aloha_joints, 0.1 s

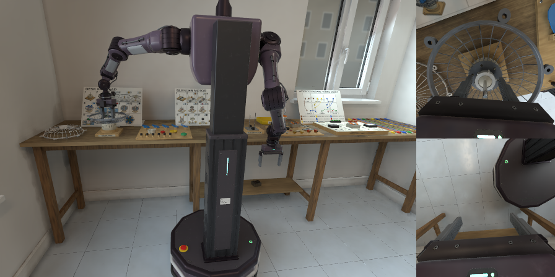R joints -45 -8 28 99 -25 -54 -5, 118 -336 642, 0 0 -100, 0 100 0, 110. L joints 81 62 -119 42 -60 24 -125, 443 639 855, 0 0 -100, -37 -93 0, 60. Torso joints 789. Base. Camera -989 223 1184, 94 -15 -31, -15 -99 3
[1.419, 1.082, -2.083, 0.731, -1.053, 0.412, -2.173, 0.55, -0.779, -0.134, 0.494, 1.736, -0.435, -0.936, -0.091, 1.00, 0.789, 0.000, 0.000, 0.000]

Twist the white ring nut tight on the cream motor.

[1.351, 1.078, -1.946, 0.682, -1.110, 0.362, -1.750, 0.55, -0.779, -0.134, 0.494, 1.736, -0.435, -0.936, -0.091, 1.00, 0.789, 0.000, 0.000, 0.000]
